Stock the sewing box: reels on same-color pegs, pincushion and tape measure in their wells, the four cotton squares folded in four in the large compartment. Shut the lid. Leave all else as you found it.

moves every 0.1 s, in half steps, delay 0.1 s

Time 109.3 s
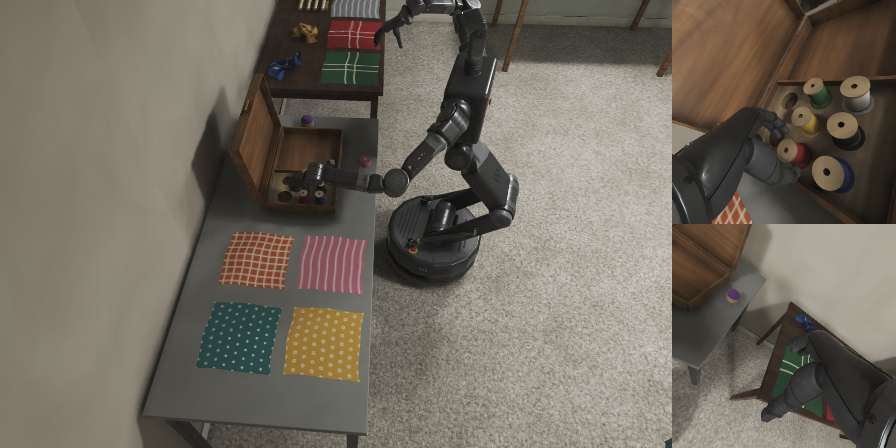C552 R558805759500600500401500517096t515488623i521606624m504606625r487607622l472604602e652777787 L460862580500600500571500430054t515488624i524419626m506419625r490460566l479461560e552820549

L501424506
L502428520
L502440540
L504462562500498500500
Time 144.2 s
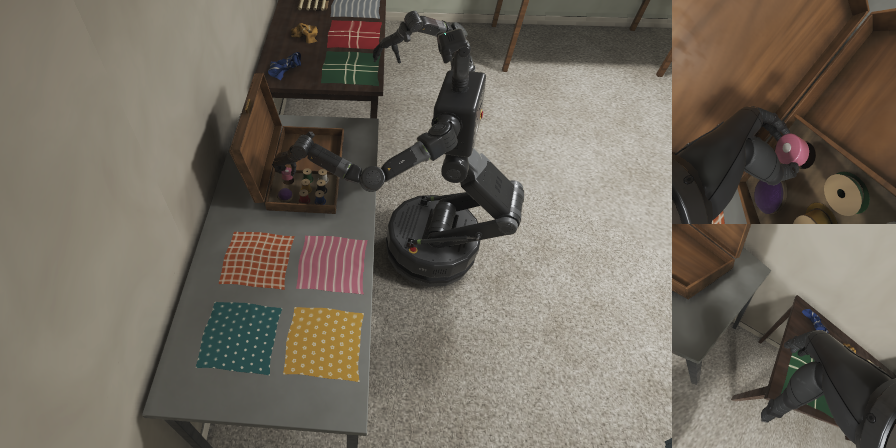C552 R558825759499600499401500517096t515488623i521606624m504606625r487607622l472604602e644812791 L441865609500600500591500458042t515482625i524424625m507426625r490458556l478459551e532836569

L502510498
L502510498
L502508500
L502508500
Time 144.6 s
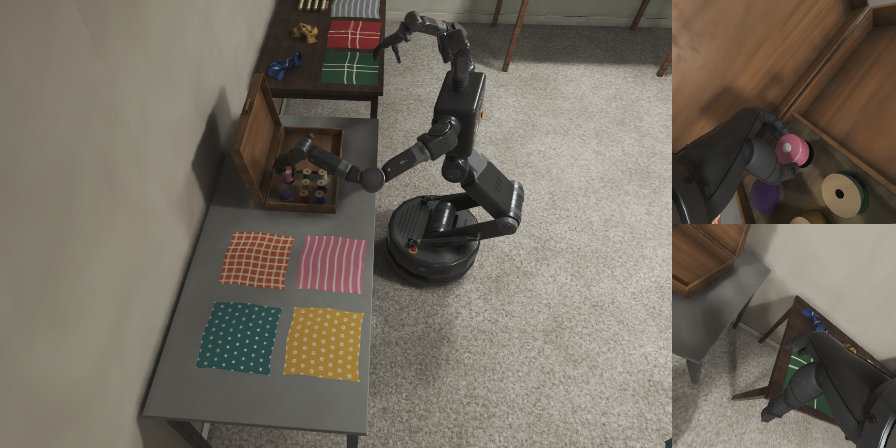C552 R558825759499600499401500517096t515488623i521606624m504606625r487607622l472604602e644812791 L441867609500600500591499458042t515482625i524424625m507426625r490458556l478459551e532837569

L502508500
L502508500
L502506500
L502506500
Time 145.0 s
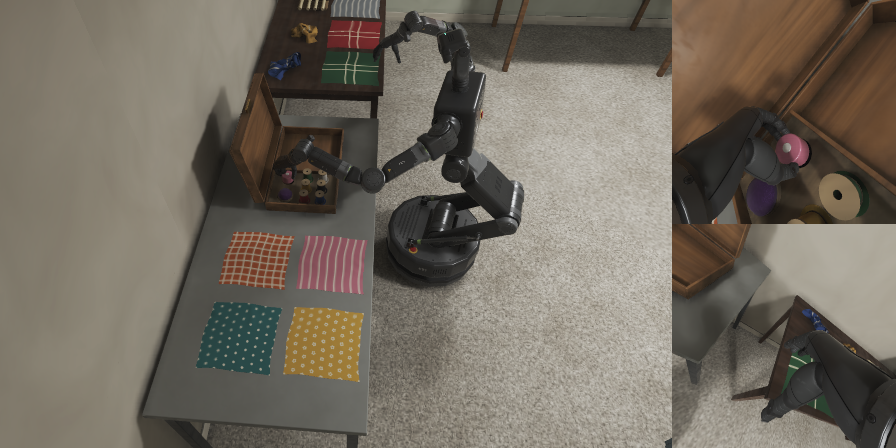C552 R558825759499600499401500517096t515488623i521606624m504606625r487607622l472604602e644812791 L441869609500600500591500458042t515482625i524424625m507426625r490458556l478459551e533838569

L502508500
L502508500
L502506500
L502506500
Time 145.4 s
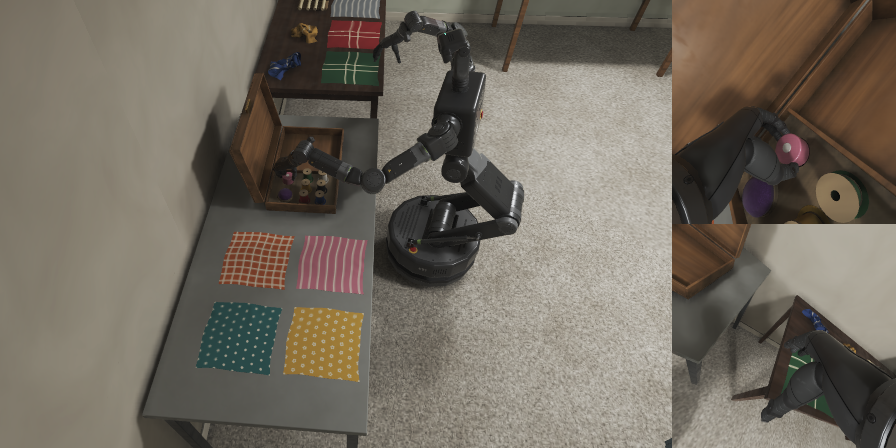C552 R558825759499600499401500517096t515488623i521606624m504606625r487607622l472604602e644812791 L441871609500600500591499458042t515482625i524424625m507426625r490458556l478459551e533839569

L502506500
L502506500
L502506498
L502508498
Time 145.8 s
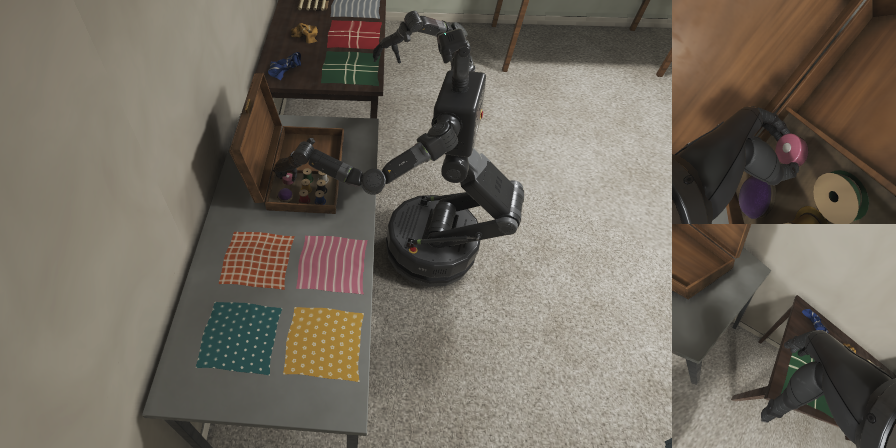C552 R558825759499600499401500517096t515488623i521606624m504606625r487607622l472604602e644812791 L441873609500600500591500458042t515482625i524424625m507426625r490458556l478459551e533840569

L502508500
hold
L502500500
hold
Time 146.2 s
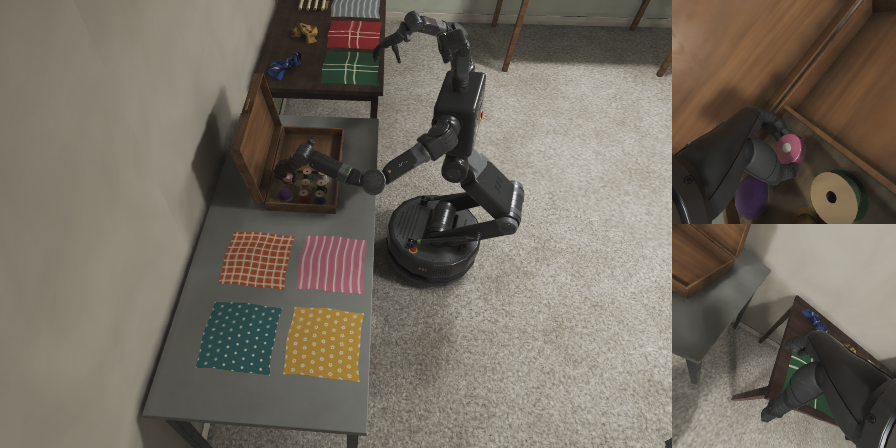C552 R558825759499600499401500517096t515488623i521606624m504606625r487607622l472604602e644812791 L441874609500600500591500458042t515482625i524424625m507426625r490458556l478459551e533840569

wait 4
L502496500
hold
hold
Lt501486497m500506499r500499500
Lt500493499i500504499m500503499
Lt500501500i500499500m500499500r500501500
Lr500501500
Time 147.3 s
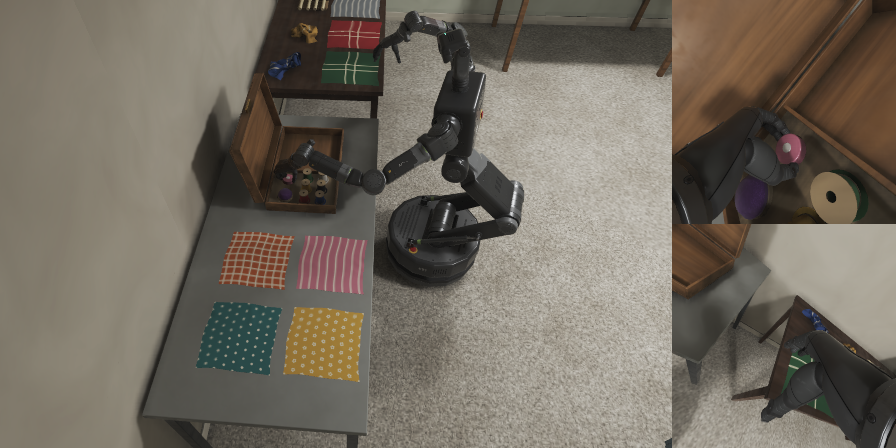C552 R558825759499600499401500517096t515488623i521606624m504606625r487607622l472604602e644812791 L441874609500600500591500458043t515483624i524424625m507425625r490457556l478459551e533840569

Lt500501500i500498500m500498500
Lt500502500i500498500m500498500
Lt500503500i500497500m500497500
Lt500504500i500497500m500496500r500502502l500502502
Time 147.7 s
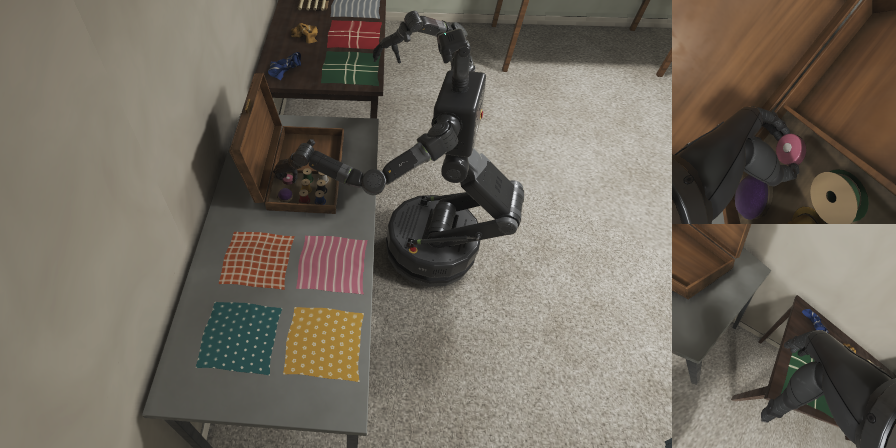C552 R558825759499600499401500517096t515488623i521606624m504606625r487607622l472604602e644812791 L441874609500600500591500458048t515485625i524421625m507423625r490458556l478459551e533840569

Lr500501506l500502505
Lt500501500r500501506l501502505
Ll501500502
Lr500500502l500500502
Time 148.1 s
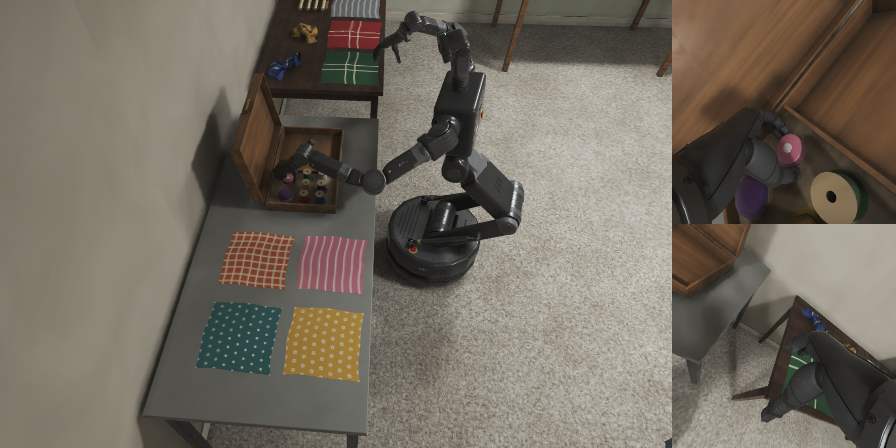C552 R558825759499600499401500517096t515488623i521606624m504606625r487607622l472604602e644812791 L441874609500600500591500458054t515488625i524419625m507419625r490460562l479461556e533840569

Lr500500502l500500502
Lr500500502
Lr500500502l500500502
Lr500500502
L502496500t500497500i500503500m500503500
L502488500t500495500i500505500m500505500
L502476500i500505500
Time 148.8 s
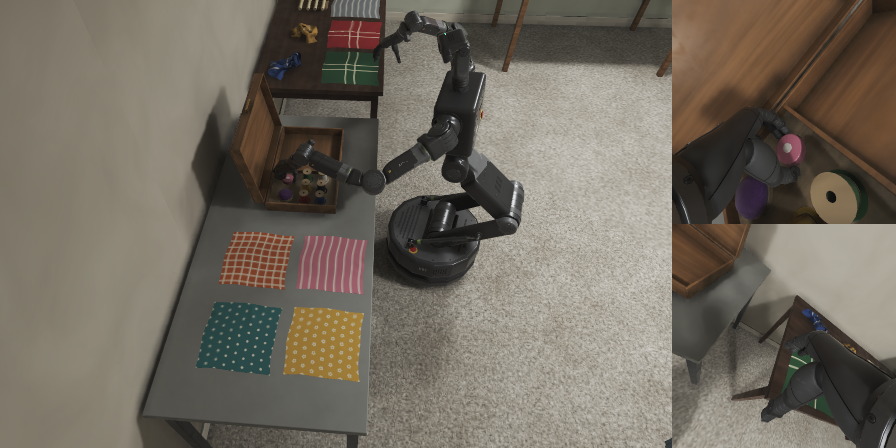C552 R558825759499600499401500517096t515488623i521606624m504606625r487607622l472604602e644812791 L442874609500600500591499458051t515487625i524420625m507421625r490460566l478461559e533840569

L502458500t500495500i500504500m500504500e494478497
L502444500i499502500m500502500l501500500
L502428498t501492498i499504499m500504499r500500498l501500498
L504422500t500498500i500502500m500501500r499500500l501500500
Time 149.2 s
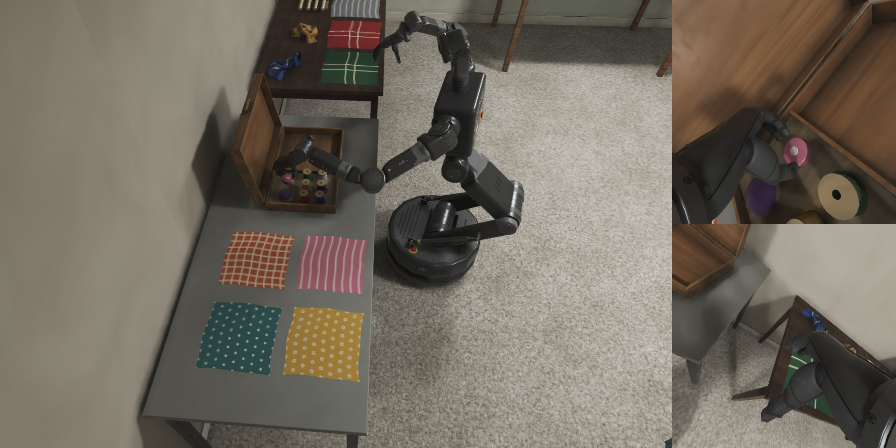C552 R558825759499600500401500517096t515488623i521606624m504606625r487607622l472604602e644812791 L441865609500600500591500458041t515481625i524425625m507425625r490460566l479461559e532835569

L513420507t500501500i501500500r500500501l500500501
L526430518m500499501r500500501
L543450530500502500500i500499500
L556472541500504500500m500499500
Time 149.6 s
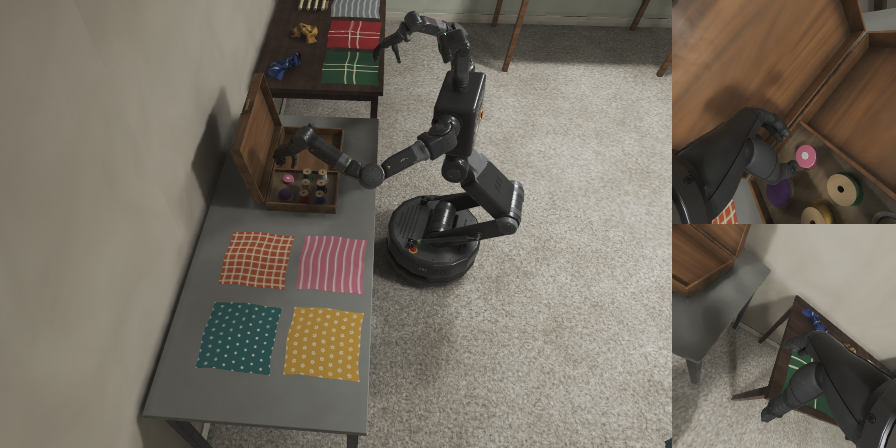C552 R558825759499600499401500517096t515488623i521606624m504606625r487607622l472604602e644812791 L445851611500600500591500458039t515480624i524426625m507426625r490460566l479461559e531831568

L565486546500506498500
L565490546500506498500
L565492548502506500500
L565492548502504500500
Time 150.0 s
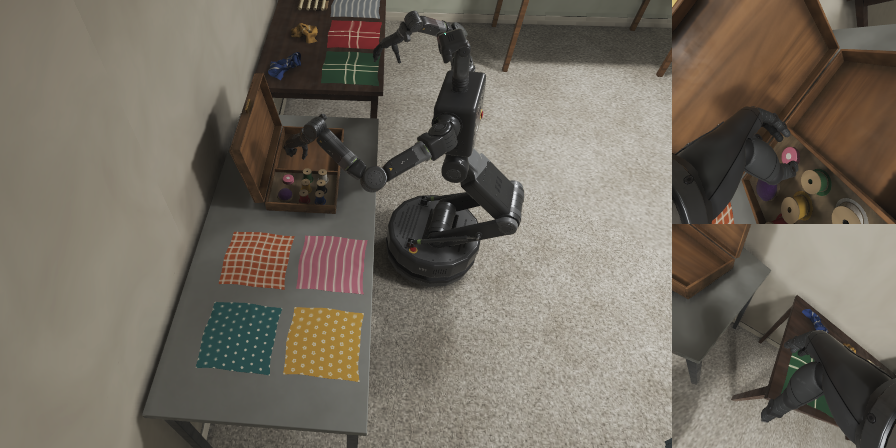C552 R559825759499600499401500517096t515488623i521606624m504606625r487607622l472604602e644812791 L457848621500600499589500454040t515480624i524426625m507425625r490460566l479461560e533834565

L567490548500504500500e505502491
L567490546500504498500
L565492546500506498500
L565492548502506498500
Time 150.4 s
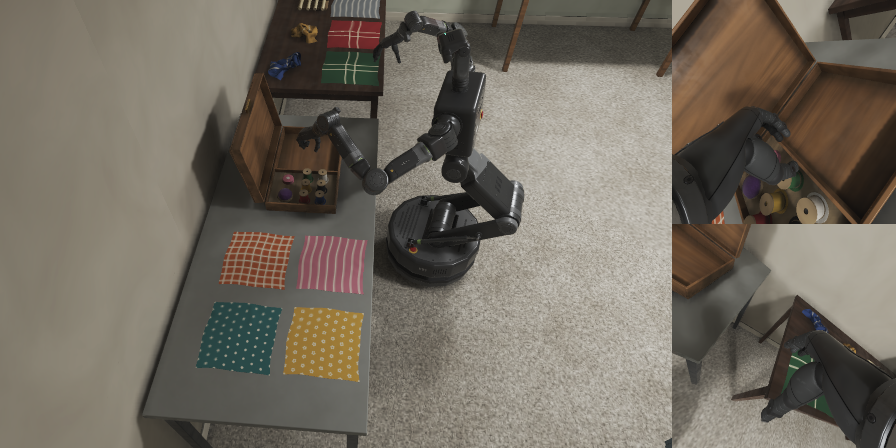C552 R559825759499600499401500517096t515488623i521606624m504606625r487607622l472604602e644812791 L472846632500600500587500451040t515480624i524426625m507425625r490460566l479461560e534834564

L567492550502506500500
L567490546500504500500
L565490546500504500500
L565490548500506500500
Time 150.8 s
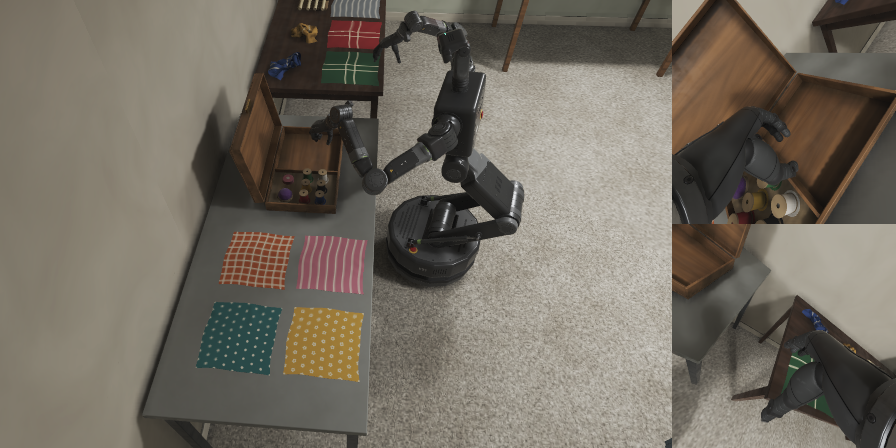C552 R558825759499600499401500517096t515488623i521606624m504606625r487607622l472604602e643812791 L484845640500600500586500449040t515481624i524426625m507425625r490460566l479461560e533836566

L565490548
L565490546500504500500
L565492546500506500500
L564492544
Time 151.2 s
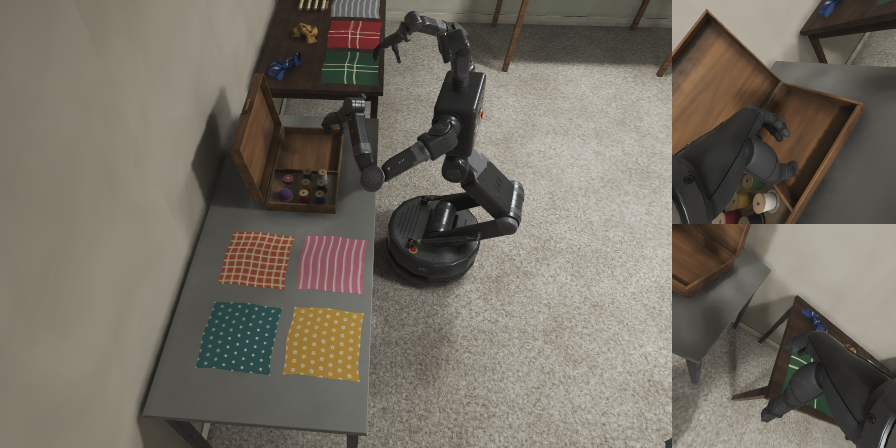C552 R558825759499600499401500517096t515488623i521606624m504606625r487607622l472604602e643812791 L497843650499600500584500446040t515480624i524426625m507425625r490460566l479461560e531837572

L556492539502504498500
L547492534502504498500
L532494521
L519496512500502500500
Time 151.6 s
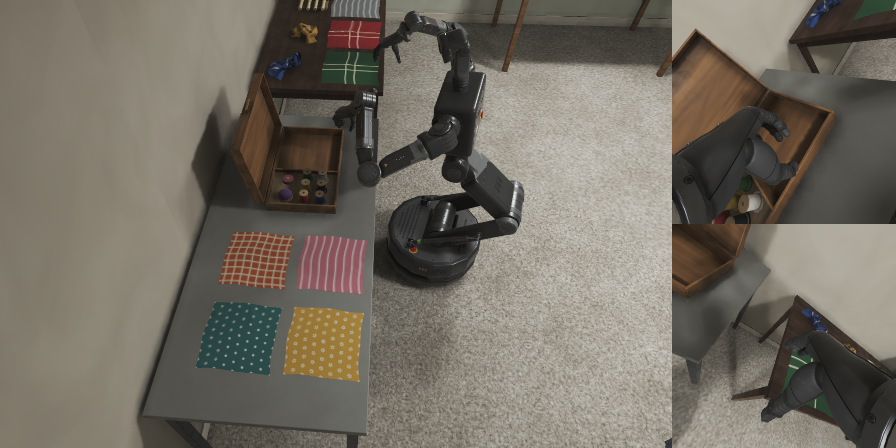C552 R559825759499600499401500517096t515488623i521606624m504606625r487607622l472604602e643812791 L508842658500600500582500443040t515480624i524426625m507425625r490460566l479461560e528837578

L508498503
L504498500
hold
hold
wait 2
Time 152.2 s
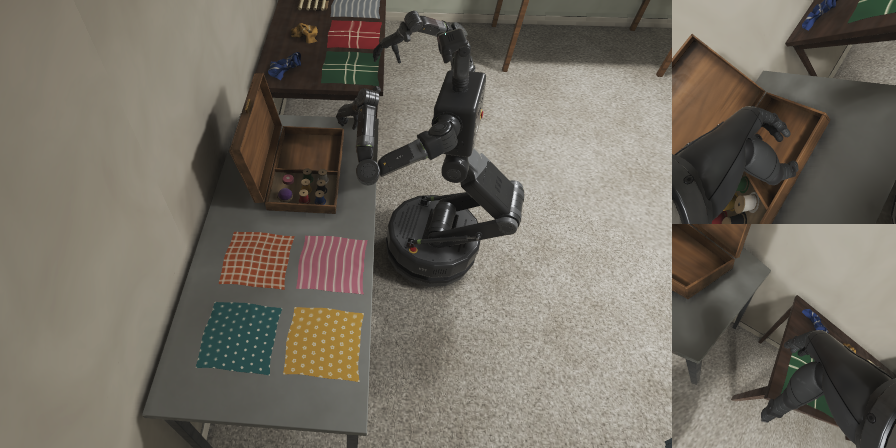C552 R559825759499600499401500517096t515488623i521606624m504606625r487607622l472604602e643812791 L510842660500600500582500443040t515480624i524426625m507425625r490460566l479461560e528837579

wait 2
R502494498 L502496496
R504484498e496496498 L502484496500500502500e504488500
R504466496500500502500e494486497 L504466496e508474501
R504450496e493474495 L504450498e511464507
R504442498e487468495 L504444498e511460511
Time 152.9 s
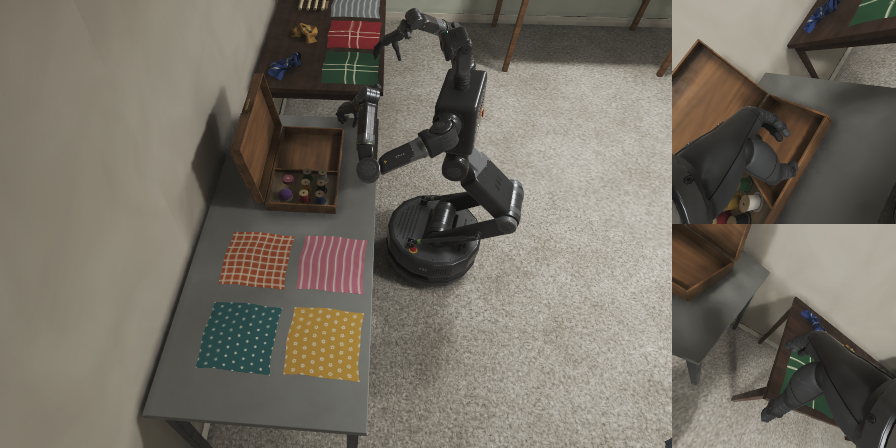C552 R559819759499600499401499517096t515488623i521606624m504606625r487607622l472604602e642810790 L510836659499600500582501443040t515480624i524426625m507425625r490460566l479461560e529832580

R502446498e487466495 L502446498e511460509
R500454498e491466495 L500454498e511462505
R500460498e495468494 L500462498e512466503
R500460498e497468494 L500462500e513466505
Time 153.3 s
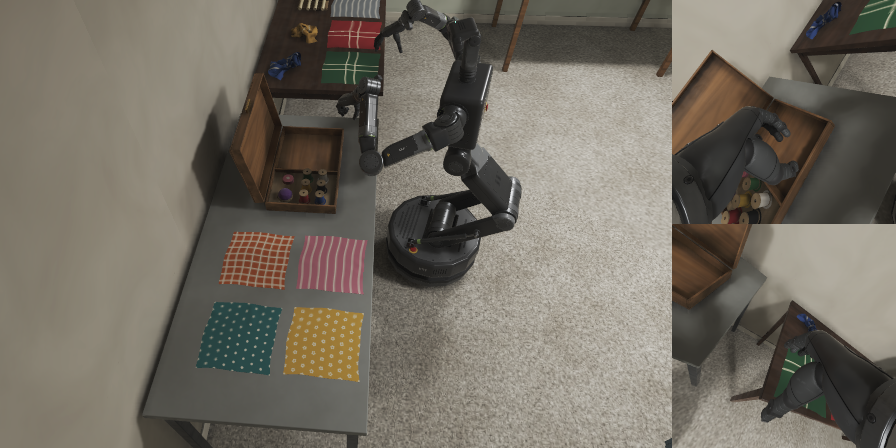C552 R559809759499600499402499517096t515488623i521606624m504606625r487607622l472604602e641803789 L510826659500600500582500443040t515480624i524426625m507425625r490460566l479461560e531824581

R500466498e502466496 L500468500e514470503
R500480500e502476496 L500482498e512482503
R500494500500500498500 Le508498503
R500500498 L500500498500500498500
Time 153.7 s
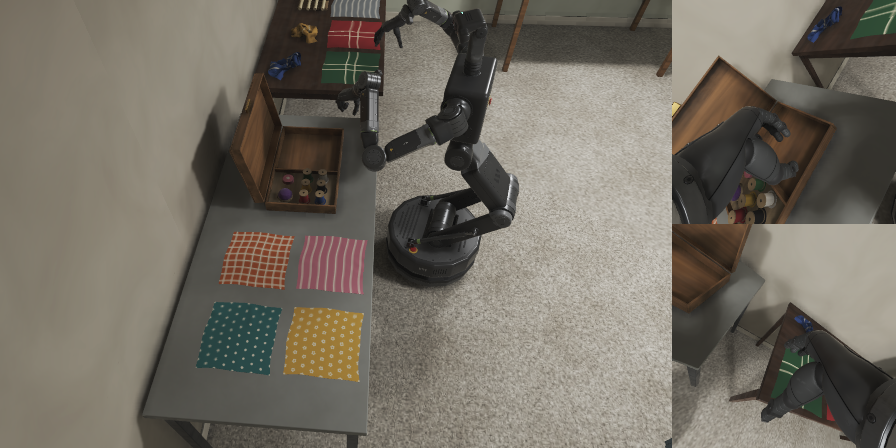C552 R559805759499600499401499517096t515488623i521606624m504606625r487607622l472604602e641798789 L510822659500600500582500443040t515480624i524426625m507425625r490460566l479461560e534820582

hold
L500496498500500500500
hold
hold
Rr500498500
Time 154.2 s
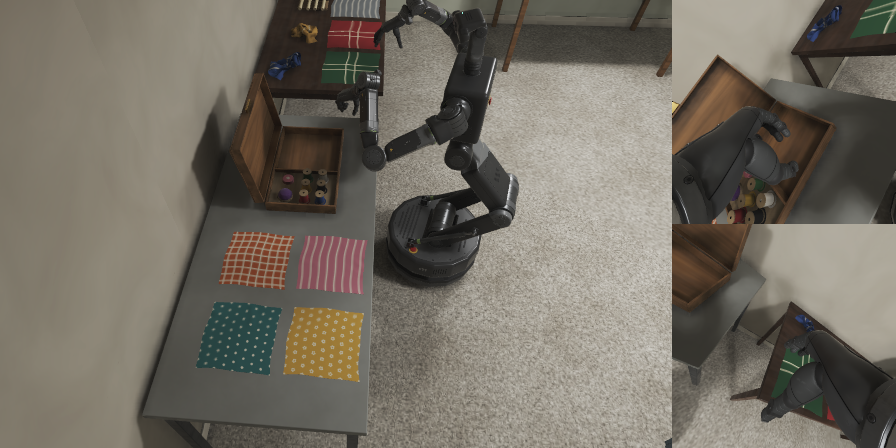C552 R559805759500600499401500517096t515488623i521606624m504606625r487607622l472604602e641798789 L510822659500600500582500443040t515480624i524426625m507425625r490460566l479461560e534821582

Ri501500500m501500500r500475500l501490505
Ri502500500m502500500r501445484l504460505
Ri502500500r502442458l507438483 L502498498
Rr502463446l506449456
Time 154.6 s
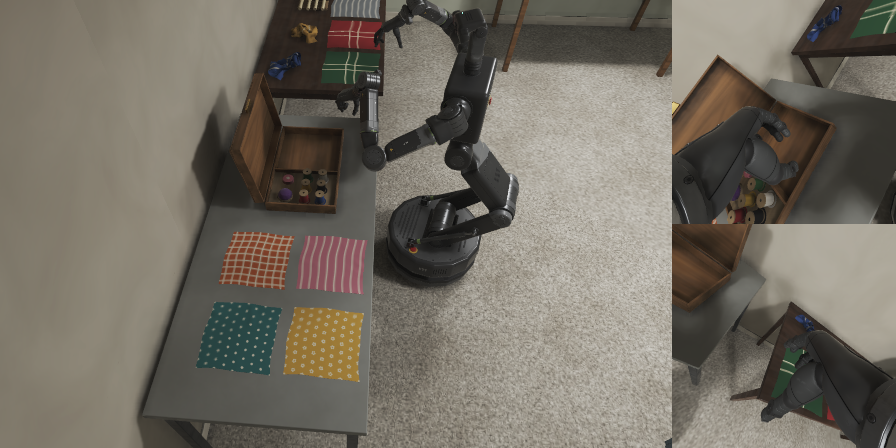C552 R559805759500600499401500517096t515488623i523605624m506606625r488551604l476561606e641798789 L510822659500600500582500443040t515480624i524426625m507425625r490460566l479461560e534821582

Rr501488463l503477457
Rr501499486l500498475
Rr500501497l500501494
Rr500500499l501500498
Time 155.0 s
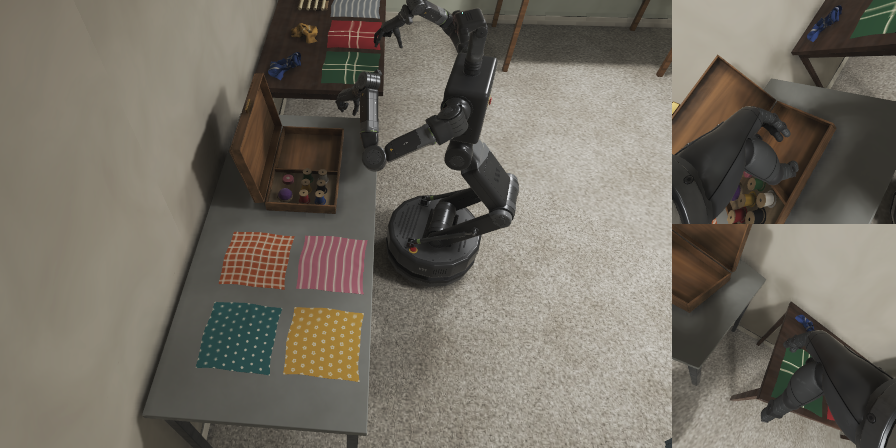C552 R559805759500600499401500517096t515488623i523606624m506606625r490540567l478538562e641798789 L510822659500600500582500443040t515480624i524426625m507425625r490460566l479461560e534821582

R499498494r500500499l501500498
R497500486494500503500
R493504473488500503500
R490506461480500502500e498500500
R487508447472500503500e498500500
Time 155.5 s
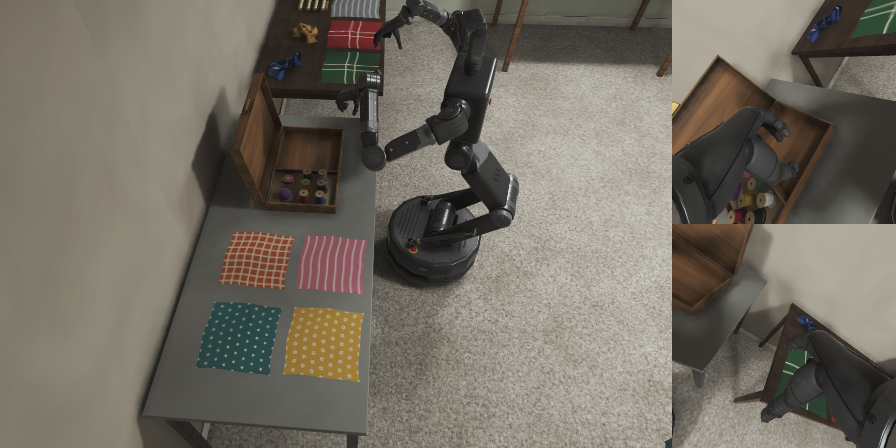C552 R557806756498600494401499517096t515488623i523606624m506606625r490540566l479539560e640799788 L510822659500600500582500443040t515480624i524426625m507425625r490460566l479461560e534821582

R486508435466502501500e496500500
R487508423458504500500e492504499
R488506413450504499500e494502499
R491504402441506494500e494500499
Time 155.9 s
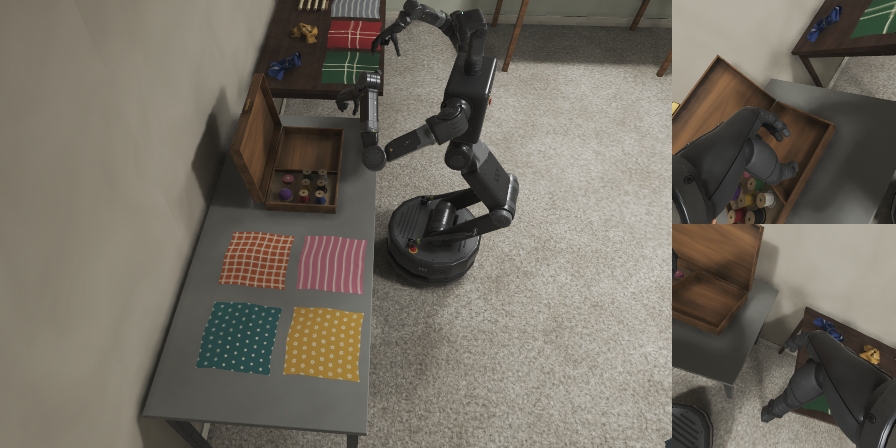C552 R554807741497595468402504519096t515488623i523606624m506606625r490540566l479539560e639799788 L510822659500600500582500443040t515480624i524426625m507425625r490460566l479461560e534821582

R494498396435508490500e490502497
R498492390428512483500e490506499
R502486391421514475500e492506499
R502476393415518468500e492504499
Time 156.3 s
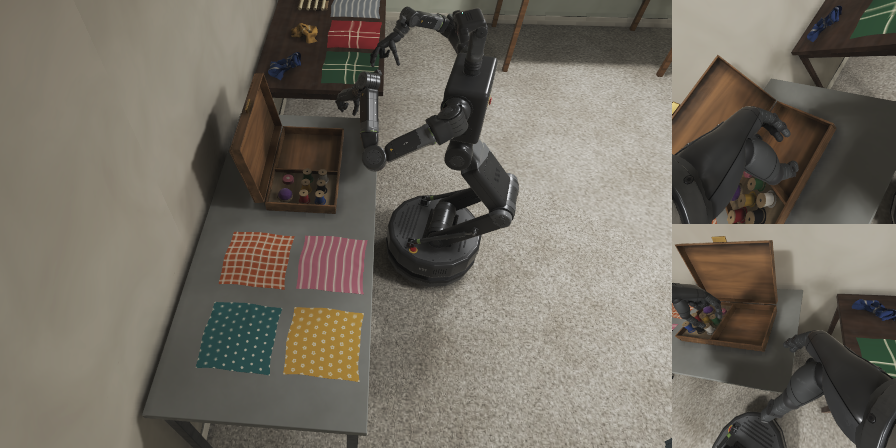C552 R553806718501569428404522519096t515488623i523606624m506606625r490540566l479539560e636800788 L510822659500600500582500443040t515480624i524426625m507425625r490460566l479461560e534821582

R503468401410522458500e492504499
R500462412405524449500e492504499
R493454424402526439500e486504497
R484450441397528429500e486504497
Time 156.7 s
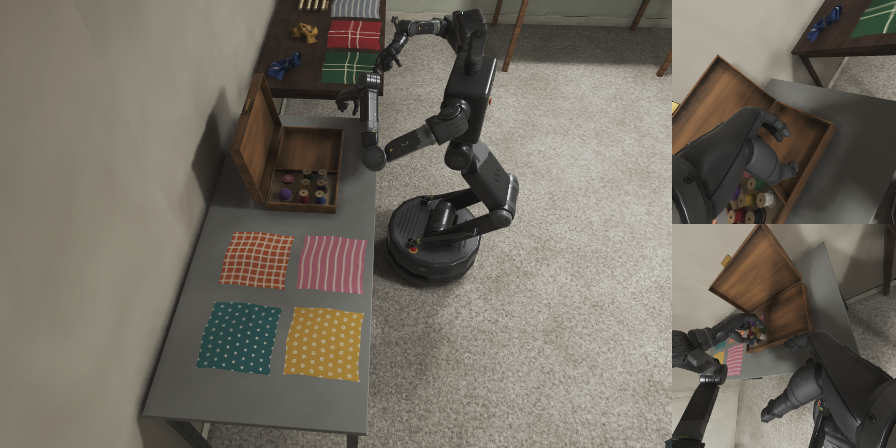C552 R552798698500511401420559507096t515488623i523606624m506606625r490540566l479539560e634800788 L510822659500600500582500443040t515480624i524426625m507425625r490460566l479461560e534821582

R472448462394528422500e486504497
R456446486392530416500e484502496
R442452506389532408500e480502496
R430464525388532404500e475502494
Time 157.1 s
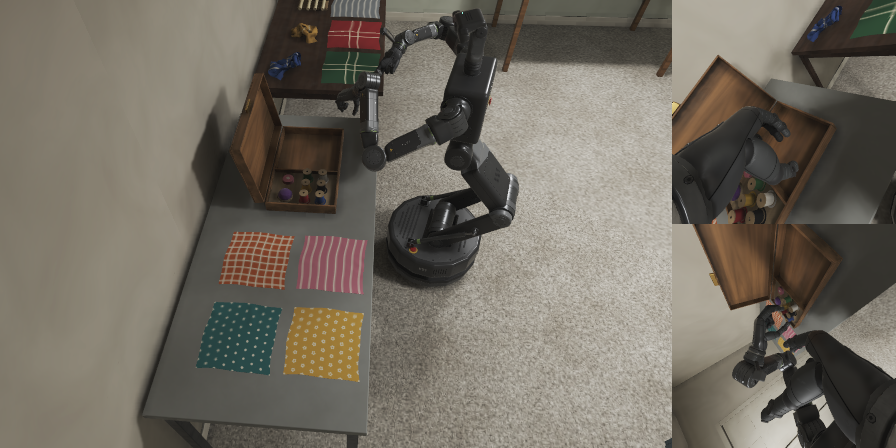C552 R544785692467448421459583462096t515488623i523606624m506606625r490540566l479539560e630801787 L510822659500600500582500443040t515480624i524426625m507425625r490460566l479461560e534820582

R422482542386534402500
R419500554384536403500
R422520562386536404500
R430532565391538410500
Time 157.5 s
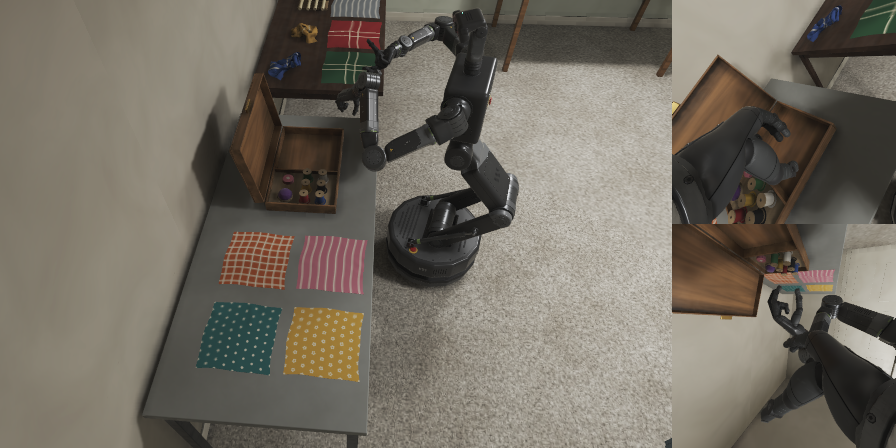C552 R526782704415450484491544411096t515488623i523606624m506606625r490540566l479539560e625800786 L510822659500600500582500443040t515480624i524426625m507425625r490460566l479461560e534821582

R440538562396540418500e469488491
R453542555400542423500e469486493
R466546547407542431500e471484493
R480550538413542434500e473482493
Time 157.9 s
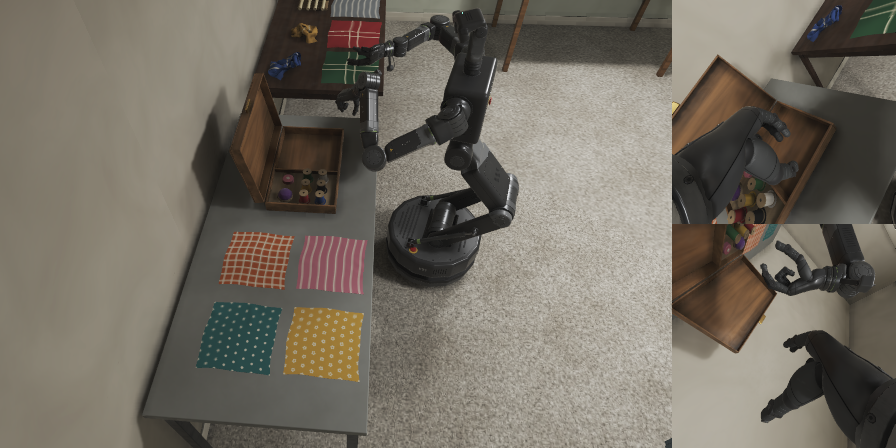C552 R513793718404510527471482406096t515488623i523606624m506606625r490540566l479539560e619797784 L510822659500600500582500443040t515480624i524426625m507425625r490460566l479461560e534821582

R493550529420544437500e473480491
R506552518426544441500e473482489
R515552511432542444500e477482490
R525550506441542445500e477482490
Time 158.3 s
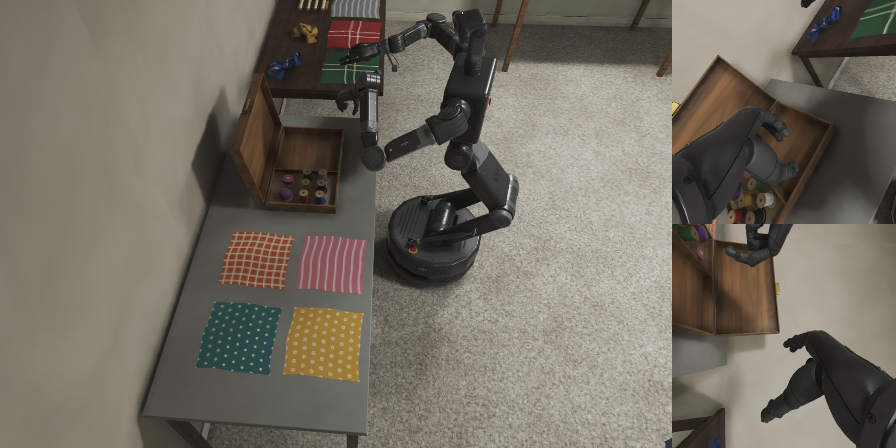C552 R513807724431565531433458439096t515488623i523606624m506606625r490540566l479539560e614794782 L510822659500600500582500443040t515480624i524426625m507425625r490460566l479461560e534820582

R530542501449542449500e477482490
R534534495455540454500e479484490
R535528493464536459500e483484492
R537524492470532463500e485484491
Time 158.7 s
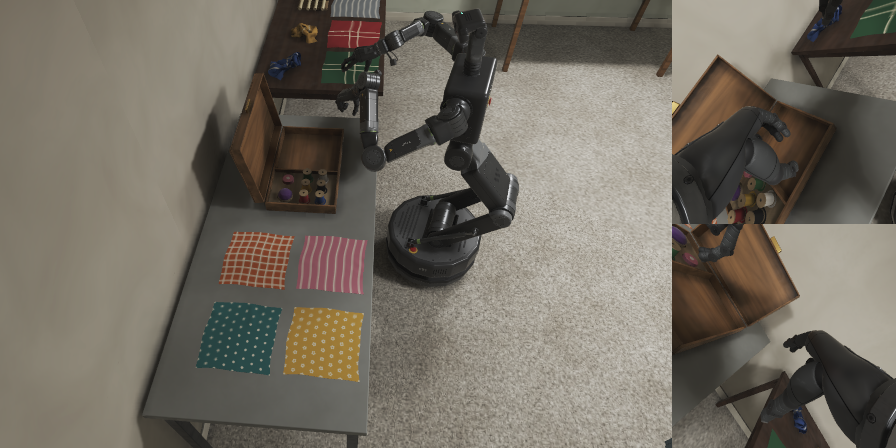C552 R521818723470594515406473480096t515488623i523606624m506606625r490540566l479539560e610790780 L510822659500600500582500443040t515480624i524426625m507425625r490460566l479461560e534821582

R537520492475530466500e487488493
R533514491479526470500e487490493
R529510491486522475500e487492493
R524504494490516481500e491490495
